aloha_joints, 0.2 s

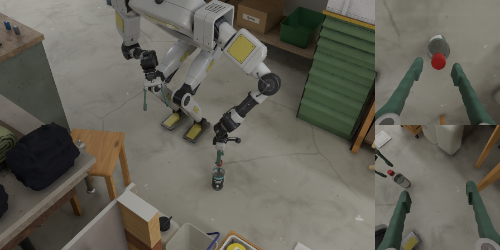R joints 41 11 -70 126 34 -70 -19, 394 89 520, 42 54 -73, 79 -62 0, 115. L joints 44 66 -57 101 -36 -32 -151, 312 479 275, 0 0 -100, 92 38 0, 60. Torso joints 139. Camera 1532 1168 1923, -57 -43 -70, -60 80 0
[0.768, 1.158, -0.991, 1.759, -0.637, -0.566, -2.628, 0.48, 0.714, 0.190, -1.214, 2.193, 0.600, -1.219, -0.324, 0.93, 0.139]

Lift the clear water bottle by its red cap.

[0.768, 1.116, -1.001, 1.692, -0.607, -0.554, -2.673, 0.42, 0.713, 0.190, -1.213, 2.192, 0.598, -1.217, -0.323, 0.93, 0.139]
